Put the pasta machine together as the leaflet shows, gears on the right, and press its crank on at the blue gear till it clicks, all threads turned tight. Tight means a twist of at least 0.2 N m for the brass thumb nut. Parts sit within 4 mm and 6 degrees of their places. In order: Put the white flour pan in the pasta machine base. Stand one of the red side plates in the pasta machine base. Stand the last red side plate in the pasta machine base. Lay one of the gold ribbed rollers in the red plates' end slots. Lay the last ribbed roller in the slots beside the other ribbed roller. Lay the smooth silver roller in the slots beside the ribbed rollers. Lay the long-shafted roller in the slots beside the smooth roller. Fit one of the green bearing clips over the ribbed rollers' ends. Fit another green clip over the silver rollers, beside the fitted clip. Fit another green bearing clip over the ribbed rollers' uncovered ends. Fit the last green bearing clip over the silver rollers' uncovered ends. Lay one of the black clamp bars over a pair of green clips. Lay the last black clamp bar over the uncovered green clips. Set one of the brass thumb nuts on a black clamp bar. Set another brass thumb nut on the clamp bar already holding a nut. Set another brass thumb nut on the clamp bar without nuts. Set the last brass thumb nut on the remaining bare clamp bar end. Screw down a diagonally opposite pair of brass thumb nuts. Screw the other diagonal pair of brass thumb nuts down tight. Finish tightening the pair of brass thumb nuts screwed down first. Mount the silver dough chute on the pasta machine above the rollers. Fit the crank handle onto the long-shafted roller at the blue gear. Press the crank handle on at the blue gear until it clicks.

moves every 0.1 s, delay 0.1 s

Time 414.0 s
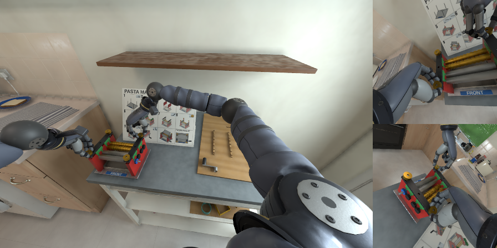C539 R443599359500600500402500480016t510530624i524559625m506562625r490540560l479539554e542559348 L397599333500600500519500402015t519468624i523436625m505439624r490460559l479460554e371556235 E467539

L502499501t495472488m501510495l500499498
Rt515531487i496489495m499485493r500501498l500501499 L502499501500502500500t493472488r499499499
hold
L503499501
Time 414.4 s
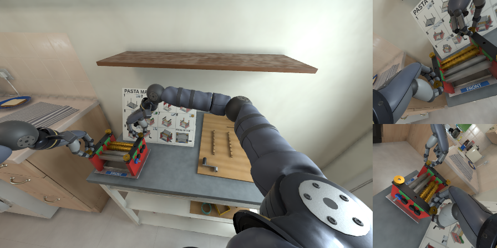C539 R443599359500600500400500497015t508530623i524558625m506562625r490541557l479540552e544558348 L396599333500600500503500400014t522468624i524436626m505441624r490459557l478459551e370556233 E467539

R500499502500502501500t516531487r499501499l500501499 L503499501500502500500t491472488r500499499l500499500
R500499500500510500500 L503499501500507499500
R500499500500518500500t515531487i497485494m499487494r500502499e505492500 L503499501500511499500
R500499499500514500500 L503499500501509500500t490472488m500509496
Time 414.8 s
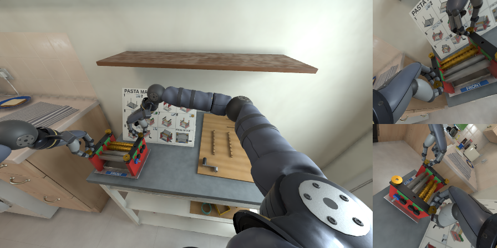C539 R443599360500600500400500504015t510531624i524560625m506561625r490542556l478542551e545557348 L397599333500600500499500400014t522468624i524437625m506441624r490458556l478458551e370556233 E467539

hold
Rt517531487 Lt489472488
hold
Rt514524492i498488496m500491496 L502499501500502500500
